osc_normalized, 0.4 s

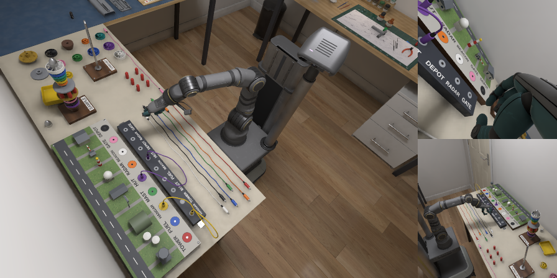R 471 -161 120, 7 -35 -93, 96 -22 15, 8, tips 14 24 91, 15 54 92, 5 37 62. Base. Camera 805 411 987, -43 -33 -84, -75 65 13

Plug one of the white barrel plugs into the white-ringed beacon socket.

[-0.072, -0.177, -0.224, -0.347, 0.168, 0.152, 0.82, -0.006, 0.005, 0.002, 0.000, 0.000, 0.000, 0.000, 0.000, 0.000, 0.000, 0.000, 0.000]
